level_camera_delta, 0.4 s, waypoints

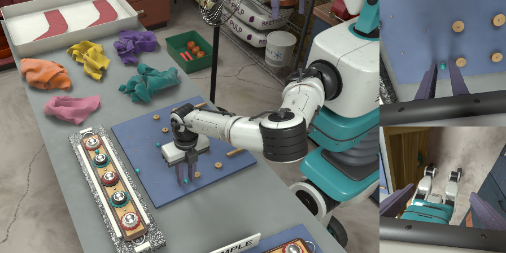R 369 643 1237, 6 95 -31, 84 12 54, 128. L -8 894 668, 0 100 0, 87 0 49, 26. Base. Camera 923, 0 71 71, 100 0 0

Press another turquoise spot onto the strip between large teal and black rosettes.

R500500500 L500500500500500500474 B500500500
